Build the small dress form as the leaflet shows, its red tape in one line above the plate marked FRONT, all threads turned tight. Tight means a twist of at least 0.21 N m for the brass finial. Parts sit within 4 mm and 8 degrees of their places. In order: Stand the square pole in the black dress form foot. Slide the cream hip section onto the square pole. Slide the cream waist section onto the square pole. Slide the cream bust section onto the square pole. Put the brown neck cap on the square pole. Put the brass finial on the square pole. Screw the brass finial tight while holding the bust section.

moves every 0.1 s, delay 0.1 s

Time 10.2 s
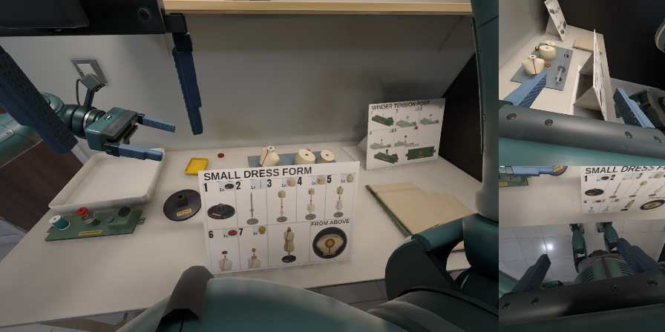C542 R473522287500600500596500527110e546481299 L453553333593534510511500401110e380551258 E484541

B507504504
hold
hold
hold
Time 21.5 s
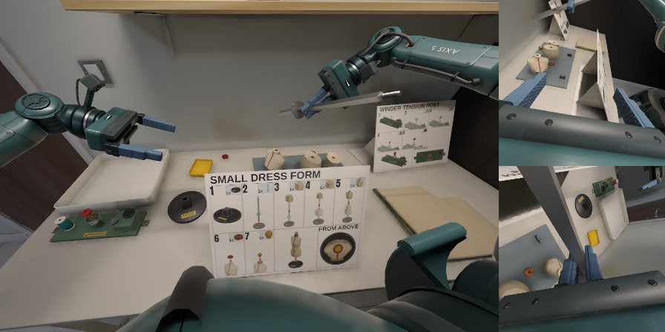C542 R539548362427568493432429515012e611519299 L453553333593534510511500401110e379551258 E484541

R463502497478520503500
R460507496477519503500e491501510
R458507494477519503500
R458504491477519504500
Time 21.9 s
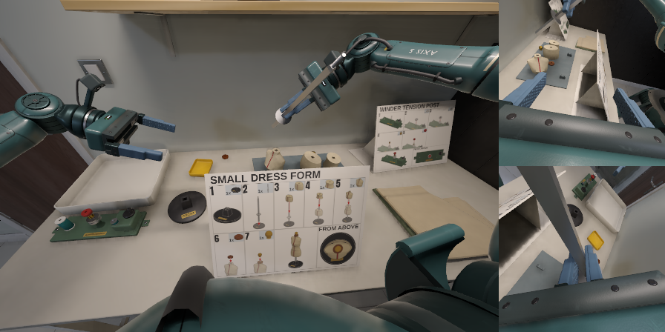C542 R523550361423563493444438555012e607517302 L453553333593534510511500401110e379551258 E484541

R460503487477518504500
R463506485476518503500
R469514484475517503500
R476522484475516503500
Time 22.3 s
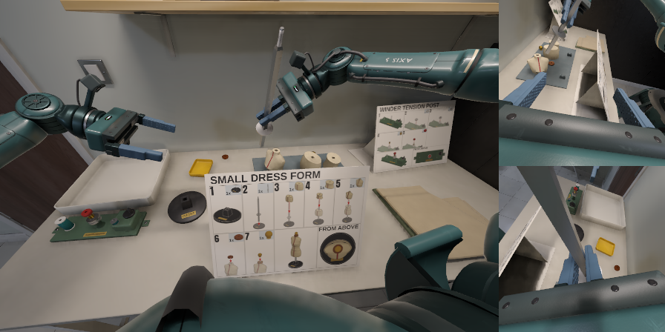C542 R506552356418557493466461585012e603516305 L453553333593534510511500401110e379551258 E484541

R482530485476516503500e500512505
R485531486478515503500
R489527489483511502500
R493519492488507501500
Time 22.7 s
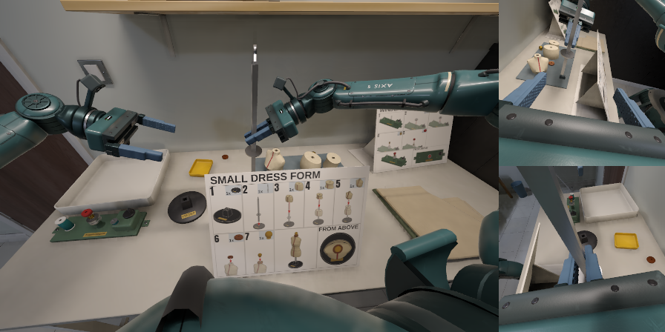C542 R498564350414551493487492599012e602519307 L453553333593534510511500401110e379551258 E484541

R496509496493504501500
R499503498
R500500499500500500500
hold
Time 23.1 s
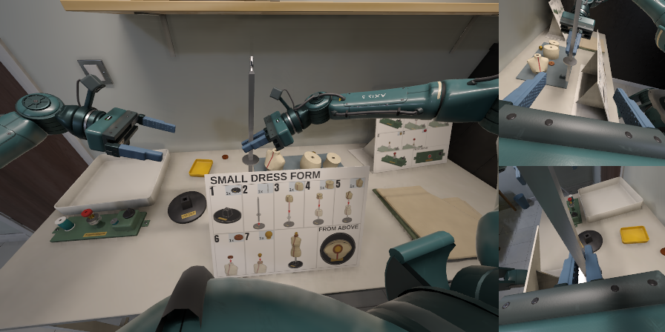C542 R497568348413549493492500600012e602521308 L453553333593534510511500401110e379551258 E484541

B500500501
B502504510
B506510525
B511518543
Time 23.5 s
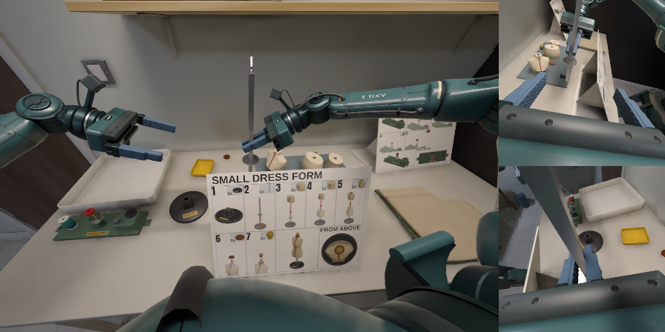C542 R497568348413549493492500600012e602521307 L453553333593535510511500401110e379551259 E484541

B514524557
B515528565
B515528566
B514525562
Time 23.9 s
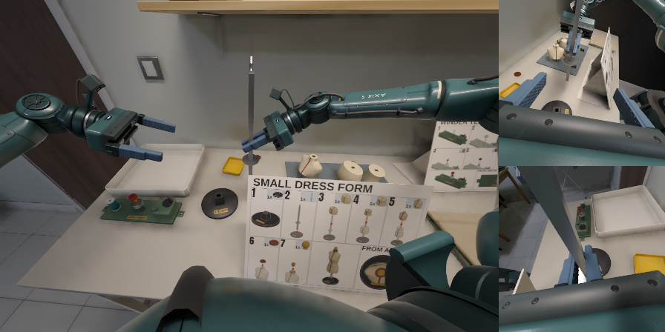C542 R497568348413550493492500600012e606521305 L453553333593534510511500401110e382551260 E484541

B511520551
B508514536
B504507517
hold
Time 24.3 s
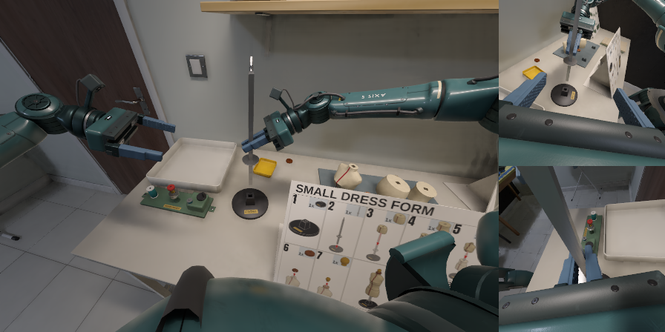C542 R497568348414550493492500600012e603521308 L453553333593534510511500401110e380551258 E484541

hold
hold
hold
hold
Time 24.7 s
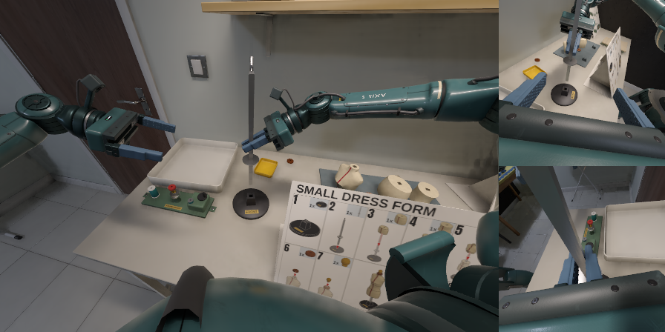C542 R497568348413550493492500600012e602521308 L453553333593534510511500401110e379551258 E484541

hold
hold
R501507500 L502509503
R502514501 L505519506
R503522502500501500500 L508531511500501500500
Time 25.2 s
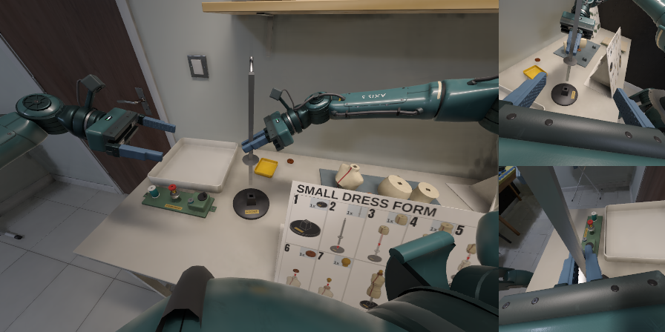C542 R497569348413550493492500600012e602521309 L454554333593534510511500401110e380552258 E484541

R503524502 L509539514
R502522501 L511546516500501500500
R501516500 L512548517500501500500
R500508500 L512545516500501500500
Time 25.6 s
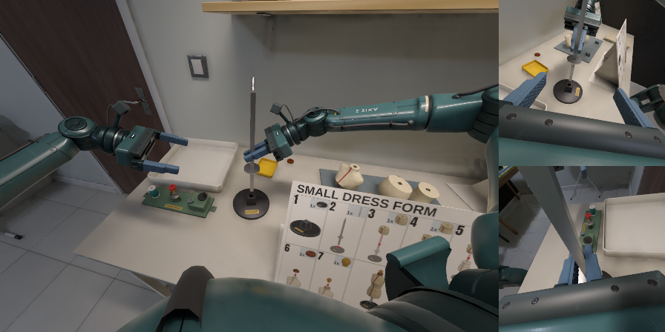C542 R498578349413550494493500600012e602526310 L457569339594534509510500400110e384559262 E484541

L510540514500501500500e518515514
L508531511e514509511
L505521507
L503511504500500501500
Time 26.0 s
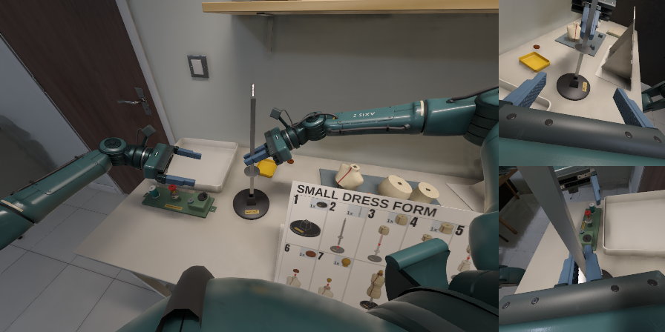C542 R498581349413550494493500600012e602527310 L462586345594534507508500400110e392565268 E484541

hold
hold
hold
hold
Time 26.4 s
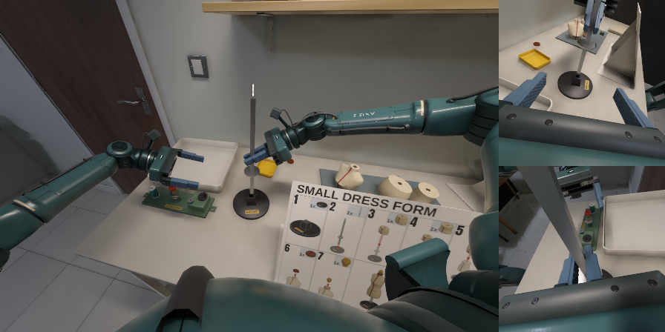C542 R498581349413550494493500600012e602527310 L462589346594534507508500400110e393566269 E484541

R499504500500501500500
R499509500500502500500
R499512500
R500511500
R500511500
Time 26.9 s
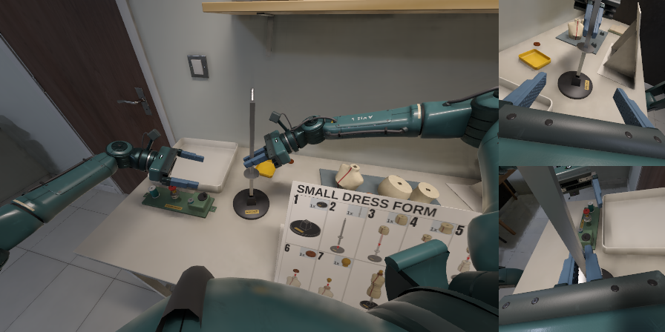C542 R498583349413550495494500600012e601529311 L462589346594534507508500400110e393566269 E484541

R500513500
R500516500
R500518500
R500515500
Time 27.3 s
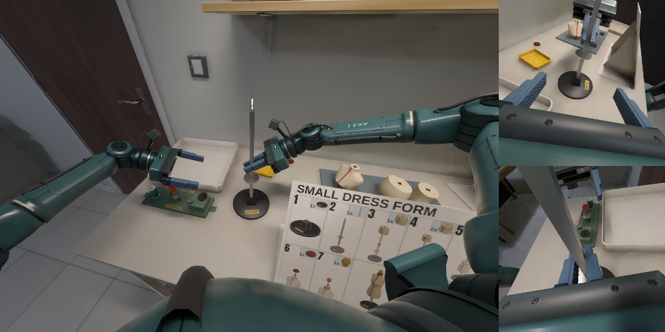C542 R498588349413550495494500600012e601532312 L462589346594534507508500400110e393566269 E484541

R500511500
hold
hold
hold
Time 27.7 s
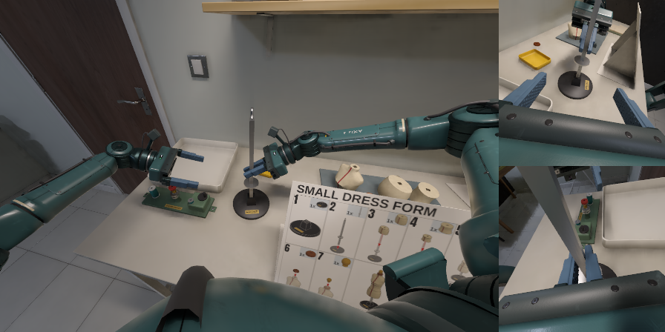C542 R498594349413550495494500600012e600535312 L462589346594534507508500400110e393566269 E484541

R500501499500500500528
hold
hold
hold
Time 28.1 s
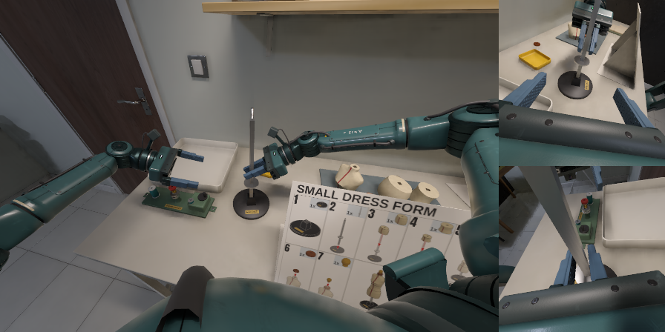C542 R498595349413550495494500600020e600535312 L462589346594534507508500400110e393566269 E484541

hold
hold
hold
hold
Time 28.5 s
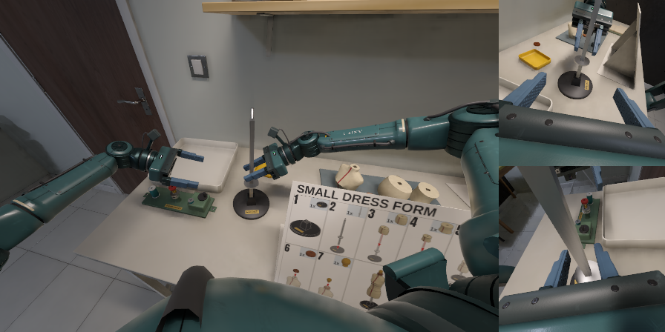C542 R498595349413550495494500600040e600535312 L462589346594534507508500400110e393566269 E484541

hold
hold
hold
R510494501
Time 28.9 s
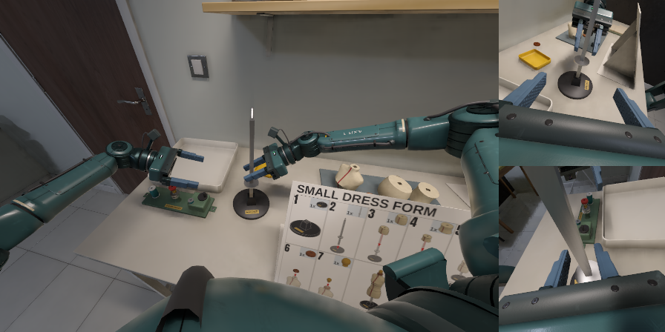C542 R498595349413550495494500600040e600535312 L462589346594534507508500400110e393566269 E484541

R522488502
R537485502503498498500
R548488502506496496500
R556498502511492492500e527501473
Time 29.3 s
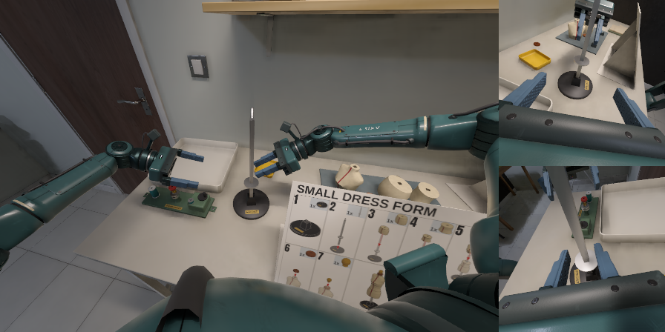C542 R506591349414551495494498600040e606533308 L462589346594534507508500400110e393566269 E484541

R561508503515488489500e526509472
R564510504517486486500
R565507506517485486540
R565499508516483486540
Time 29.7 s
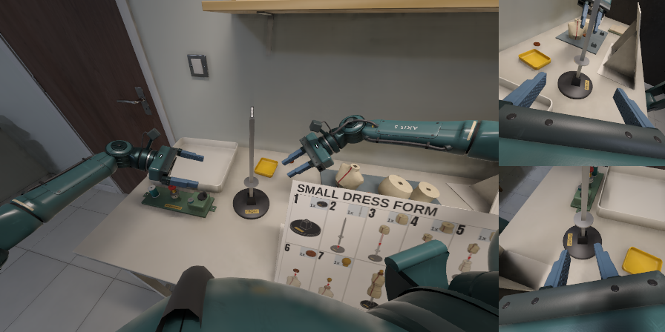C542 R534592351425566495475479594040e616534296 L462588346594534507508500400110e393566269 E484541

R565494510515482486540
R565490511514482486540
R565490511514482486535
R566491512513482486500
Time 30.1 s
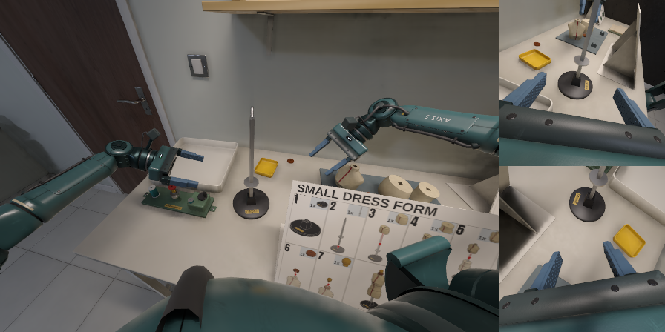C542 R561589354440580494448467579073e621535290 L462588346594534507508500400110e393566269 E484541

R566493512512482486500e502496495
R566496511511482486500e500494499
R566499511510481486500
R566502511509480486500
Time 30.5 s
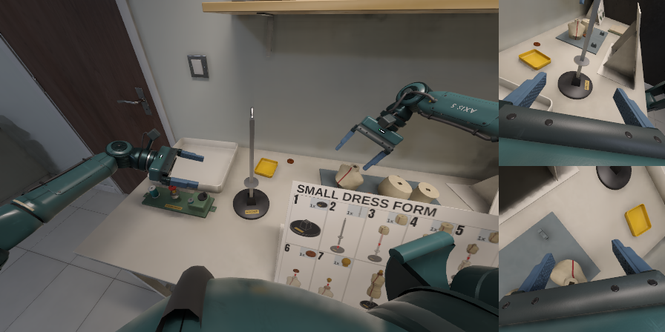C542 R589587359458591495424468557094e622534288 L462589346594534507508500400110e393566269 E484541

R566505511508480486500
R567508510507480486500
R567511509507480486500
R565513507506479486500
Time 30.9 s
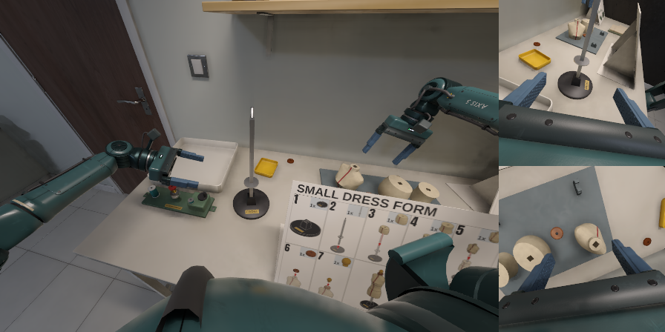C542 R617589363477597496407479530094e621533290 L462589346594534507508500400110e393566269 E484541

R560515502505480486500
R547521490504482487500
R533527480503484489500
R518527483502490493500
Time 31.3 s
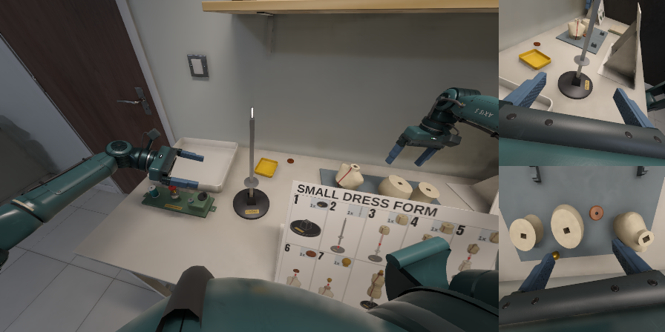C542 R639597360495600499400495503094e620535291 L462589346594534507508500400110e393566269 E484541

R508523492501496497500
R501514499
hold
R500500500500500500500
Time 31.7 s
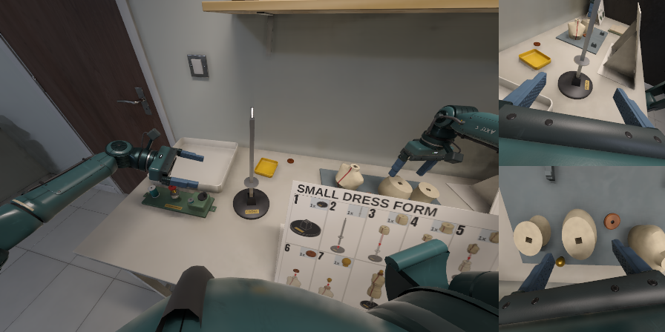C542 R642605357500600500400500496094e623538286 L462589346594534507508500400110e393566269 E484541

hold
R500501500
R501508499500502500500
R502516498500503500500
R502523498500503500500
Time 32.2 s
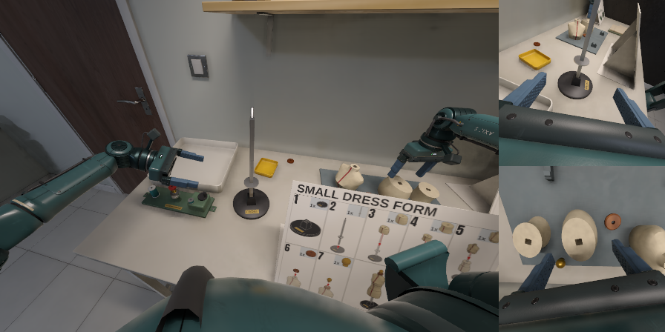C542 R642607357500600500400500498094e623538286 L462589346594534507508500400110e393566269 E484541

R501527498500503500500
R501527499
R501525500
R500519500
